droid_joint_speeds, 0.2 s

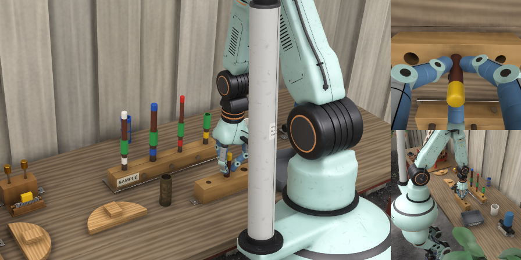R joints 2 24 140 1 8 -64, 290 -14 82, 0 0 -100, 49 87 0, 11, tips 0 -13 147, 12 7 147, -12 7 147. Torso joints 270. Base. Camera -810 903 1046, 69 -51 -51, -56 -83 5

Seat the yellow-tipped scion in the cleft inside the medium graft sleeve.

[0.00, 0.00, 0.00, 0.00, 0.00, 0.00, 1.00, 0.000, 0.043, -0.026, -0.054, -0.030, -0.036, 0.054, -0.030, -0.036, 0.000, 0.000, 0.000, 0.00]
